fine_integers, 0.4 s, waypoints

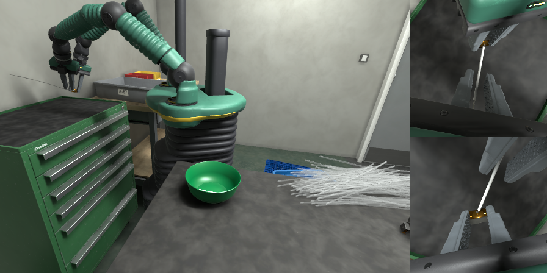R 578 -254 1062, 33 3 -94, 85 43 31, 27. L 575 -176 1093, 14 -44 -89, -97 11 -21, 20. Base. Camera 205 1055 1310, -26 -88 -39, -96 26 4
57769,-25420,106157,15161,24288,2944,2696,57540,-17582,109292,18689,-21938,6542,1969,0,0,0

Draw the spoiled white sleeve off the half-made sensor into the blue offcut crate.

57773,-25397,106159,15161,24290,2945,0,57764,-18149,108201,18701,-21932,6591,1969,-1,-9,6
